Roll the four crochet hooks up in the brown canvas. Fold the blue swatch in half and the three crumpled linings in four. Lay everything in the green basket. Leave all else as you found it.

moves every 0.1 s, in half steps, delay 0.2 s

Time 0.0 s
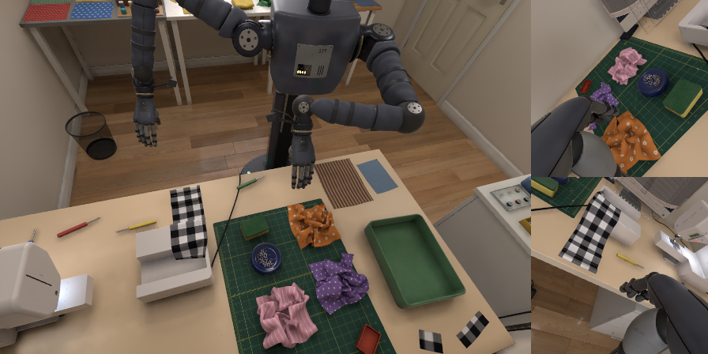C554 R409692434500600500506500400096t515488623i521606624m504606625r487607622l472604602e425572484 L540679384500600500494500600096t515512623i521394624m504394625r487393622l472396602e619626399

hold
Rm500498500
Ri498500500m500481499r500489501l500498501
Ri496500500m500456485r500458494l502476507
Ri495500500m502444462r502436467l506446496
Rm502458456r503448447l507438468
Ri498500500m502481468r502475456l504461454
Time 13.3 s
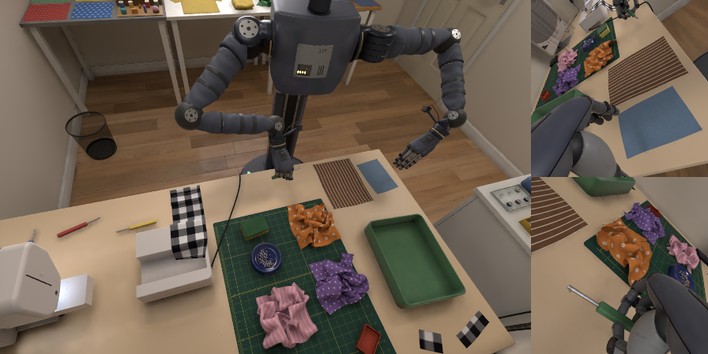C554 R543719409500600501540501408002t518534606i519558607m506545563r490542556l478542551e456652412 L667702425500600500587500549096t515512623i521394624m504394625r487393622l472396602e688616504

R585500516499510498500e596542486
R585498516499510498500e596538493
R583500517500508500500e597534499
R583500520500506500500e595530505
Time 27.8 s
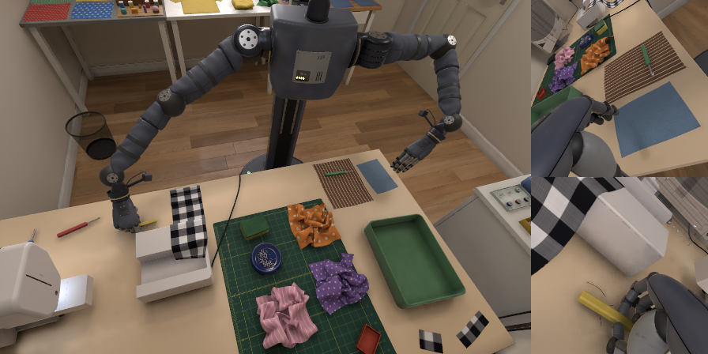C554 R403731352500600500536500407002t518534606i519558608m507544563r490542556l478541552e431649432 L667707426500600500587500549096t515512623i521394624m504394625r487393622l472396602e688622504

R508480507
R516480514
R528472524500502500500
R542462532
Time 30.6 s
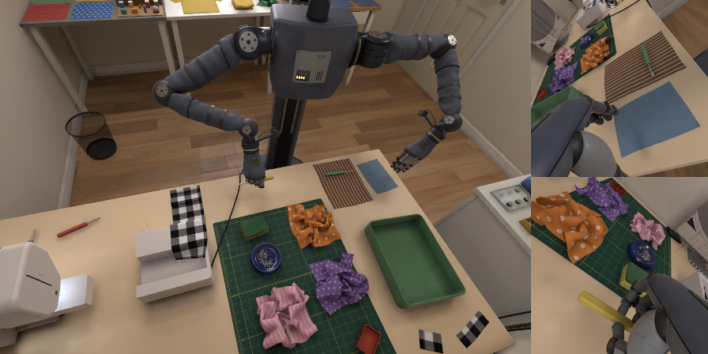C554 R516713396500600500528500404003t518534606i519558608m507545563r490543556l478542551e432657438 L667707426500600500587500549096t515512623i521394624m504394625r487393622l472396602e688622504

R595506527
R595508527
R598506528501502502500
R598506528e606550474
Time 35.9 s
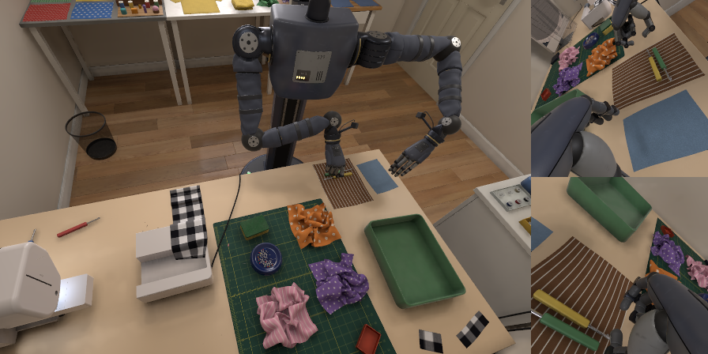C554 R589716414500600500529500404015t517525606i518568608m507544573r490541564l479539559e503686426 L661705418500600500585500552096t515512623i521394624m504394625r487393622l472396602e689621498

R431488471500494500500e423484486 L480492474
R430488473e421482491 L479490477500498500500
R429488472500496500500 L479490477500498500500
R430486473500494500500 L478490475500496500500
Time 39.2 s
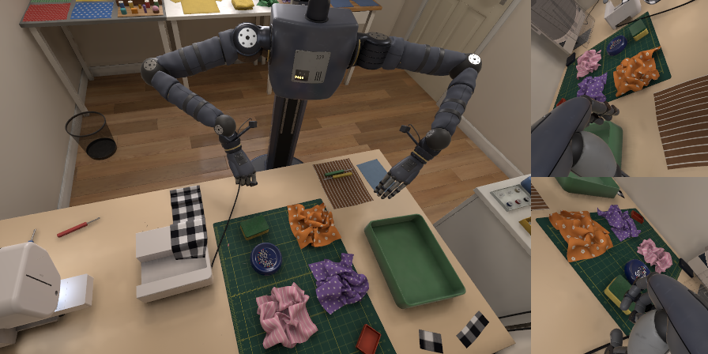C554 R497700388500600500558500418015t517526606i518568608m507544575r490540566l479539559e417636456 L629694384500600500582500558096t515512623i521394624m504394625r487393622l472396602e688619457

B500500448
B500500443
R498500501 B500500438
L498498501 B500500433
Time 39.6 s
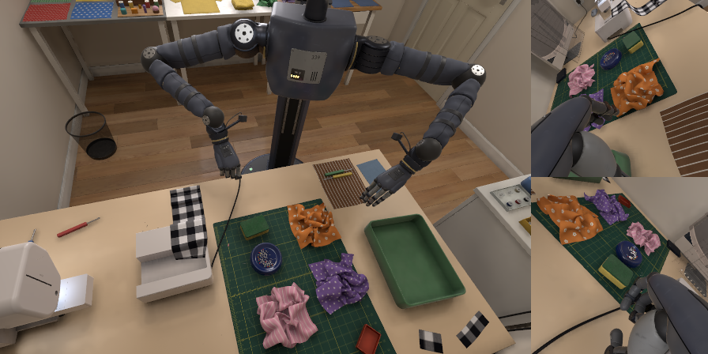C554 R482700397500600500545500411015t517526606i518568608m507544575r490540566l479539559e413636477 L613694374500600500589500546096t515512623i521394624m504394625r487393622l472396602e681619437

B500500428
B500500425
L500500500500502500500 B500500422
L500500500 B500500419
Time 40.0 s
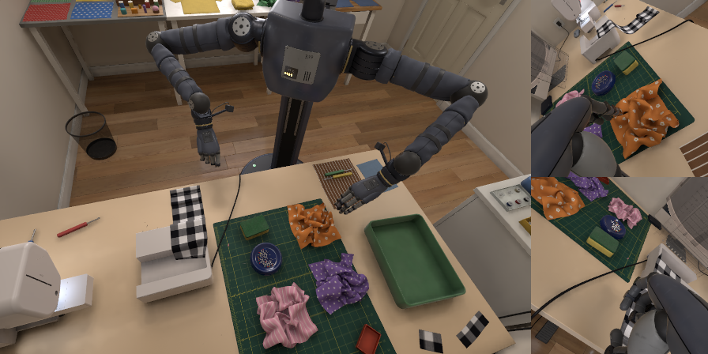C554 R464700414500600500526500403015t517526606i518568608m507544574r490540566l479539559e412636506 L587694364500600500596500527096t515512623i521394624m504394625r487393622l472396602e666619411

B500500417
B500500415
B500500414
B500500414
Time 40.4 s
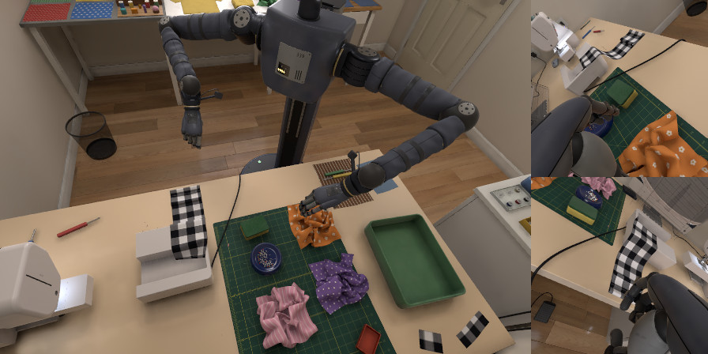C554 R447700437500600500502500400015t517526606i518568608m507544575r490540566l479539559e420636540 L554694359500600500600500502096t515512623i521394624m504394625r487393622l472396602e642619385

R501500502 B500500416
L500500500 B500500417
B500500418
B500500420
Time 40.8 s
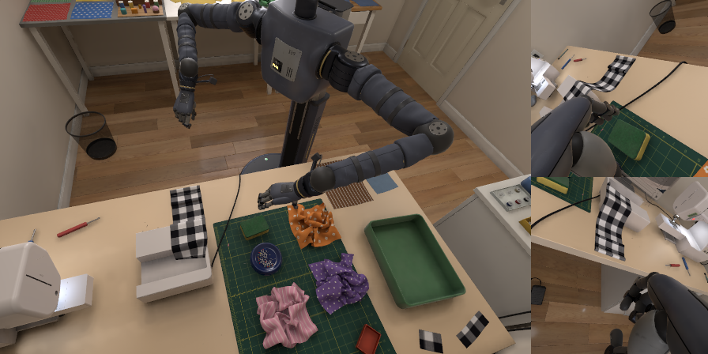C554 R436700465500600500477500403015t517526606i518568608m507544575r490540566l479539559e436636571 L520694363500600500597500476096t515512623i521394624m504394625r487393622l472396602e612619366

B500500424
B500500428
B500500432
B500500436
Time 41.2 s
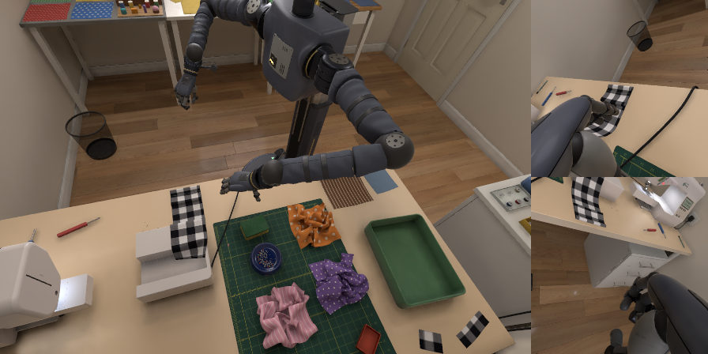C554 R433700490500600500457500410015t517526606i518568608m507544574r490540566l479539559e451636591 L494694372500600500590500457096t515512623i521394624m504394625r487393622l472396602e588619357

B500500441
B500500447
R499500498 L502500499 B500500454
B500500460
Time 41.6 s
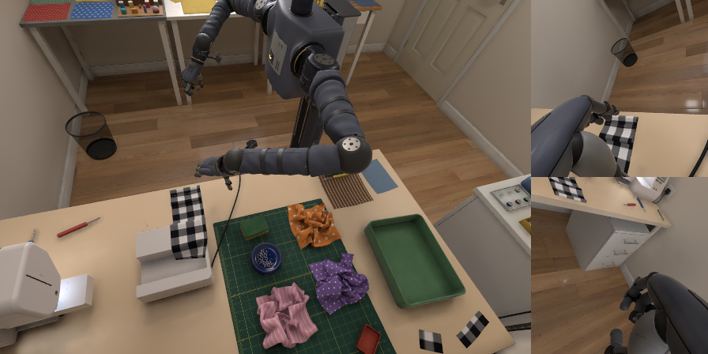C554 R435700515500600500439500421015t517526606i518568608m507544575r490540566l479539559e476636611 L469694387500600500579500438096t515512623i521394624m504394625r487393622l472396602e556619352

B500500467
L502500499 B500500474
B500500481
B500500488
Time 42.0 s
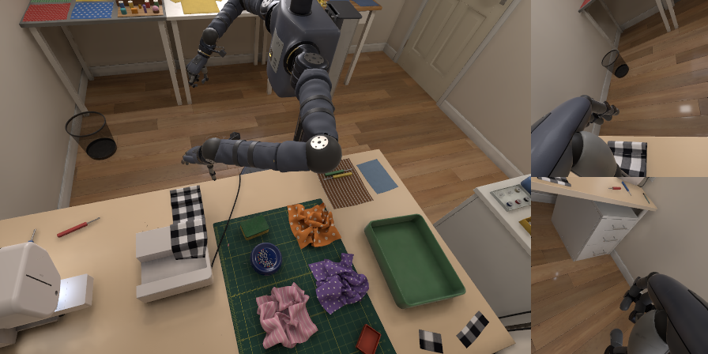C554 R438700528500600500430500428015t517526606i518568608m507544574r490540566l479539559e489636618 L458694397500600500571500430096t515512623i521394624m504394625r487393622l472396602e542619352

R501498497 L502500499501498502500
hold
R499500498 L502500499500500500500 B502500500
B504500500
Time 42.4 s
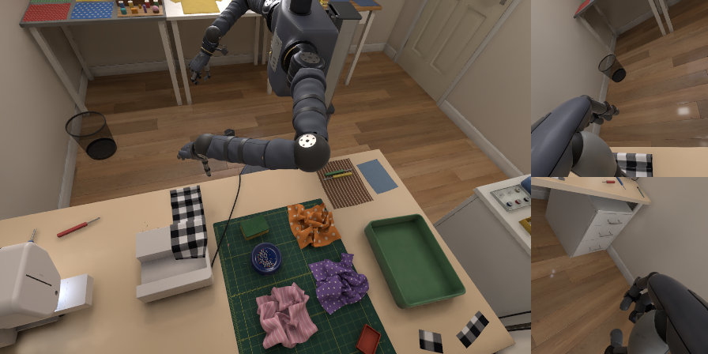C554 R439700531500600500428500430015t517526606i518568608m507544574r490540566l479539559e491636619 L455694400500600500570500428096t515512623i521394624m504394625r487393622l472396602e539619353

B505500500
B500500500
hold
hold
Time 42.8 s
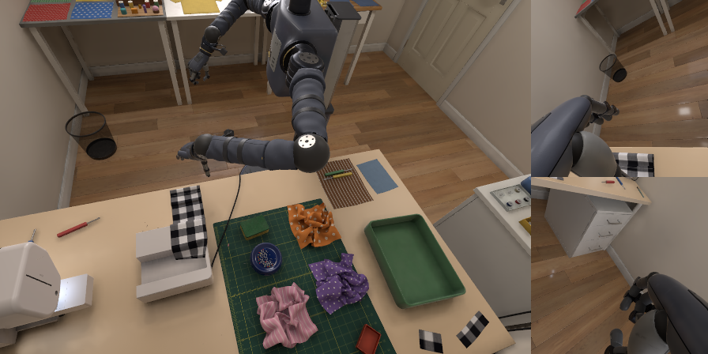C554 R437700531500600500428500430015t517526606i518568608m507544575r490540566l479539559e490637619 L454694399500600500570500428096t515512623i521394624m504394625r487393622l472396602e538619352

hold
hold
hold
hold
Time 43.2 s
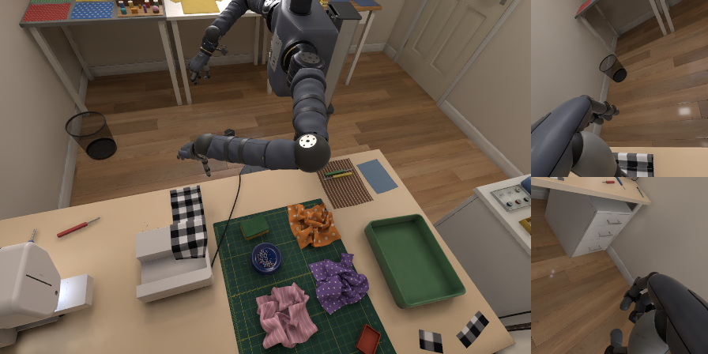C554 R438700531500600500428500430015t517526606i518568608m507544575r490540566l479539559e491637619 L455694399500600500570500428096t515512623i521394624m504394625r487393622l472396602e538619352

hold
hold
hold
hold
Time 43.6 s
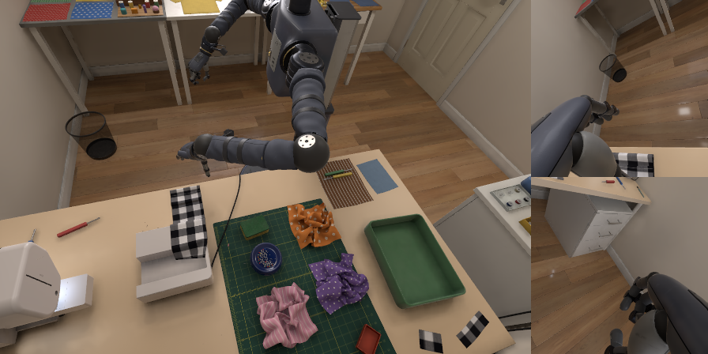C554 R438700531500600500428500430015t517526606i518568608m507544575r490540566l479539559e491637619 L454694399500600500570500428096t515512623i521394624m504394625r487393622l472396602e538619352

hold
hold
hold
hold
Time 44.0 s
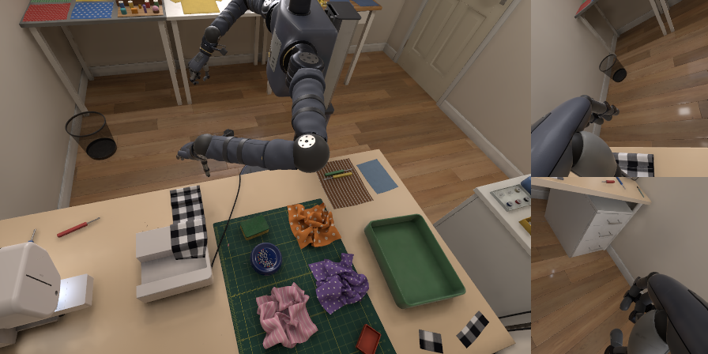C554 R438700531500600500428500430015t517526606i518568608m507544575r490540566l479539559e491637619 L454694399500600500570500428096t515512623i521394624m504394625r487393622l472396602e538619352

hold
B499500500
B497500500
B495500500
B495500500
B500500500
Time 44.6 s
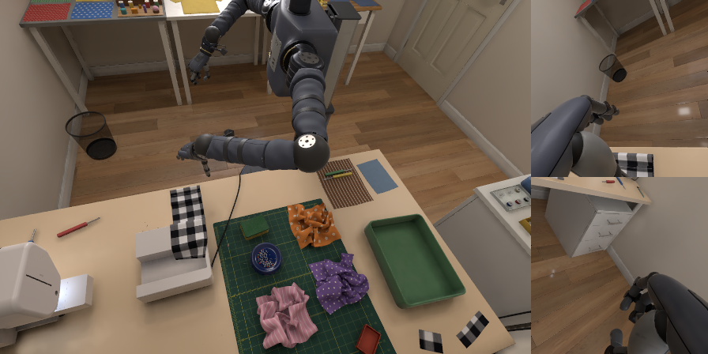C554 R439700531500600500428500430015t517526606i518568608m507544575r490540566l479539559e492637619 L455694400500600500570500428096t515512623i521394624m504394625r487393622l472396602e539619353

hold
B501500498
B500500496
B500500493
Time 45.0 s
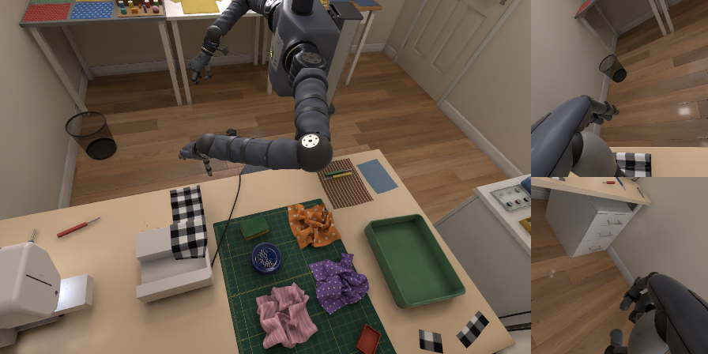C554 R439700531500600500428500430015t517526606i518568608m507544574r490540566l479539559e492637619 L456694400500600500570500428096t515512623i521394624m504394625r487393622l472396602e539619353

B500500491
B500500489
B500500488
B500500487
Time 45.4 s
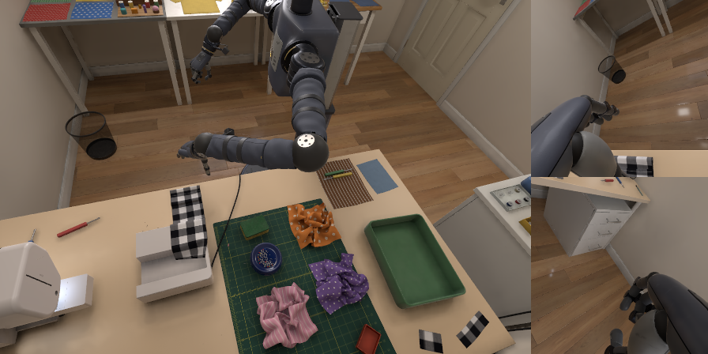C554 R440700534500600500427500432015t517526606i518568608m507544575r490540566l479539559e495637621 L454694402500600500568500427096t515512623i521394624m504394625r487393622l472396602e536619353

B500500485
B500500484
B500500483
B500500483
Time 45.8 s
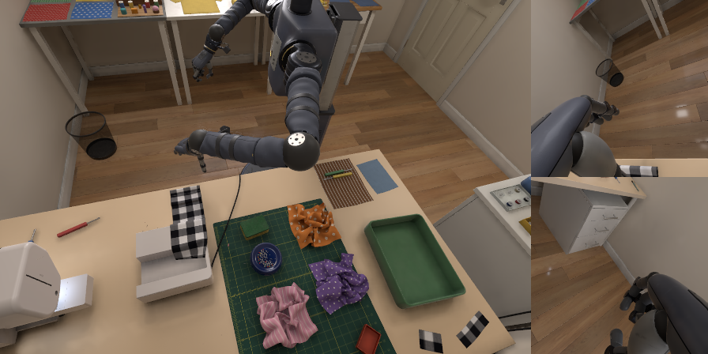C554 R442700538500600500424500435015t517526606i518568608m507544575r490540566l479539559e501637623 L450694406500600500565500424096t515512623i521394624m504394625r487393622l472396602e530619354

B500500482
B500500482
B500500483
B500500484
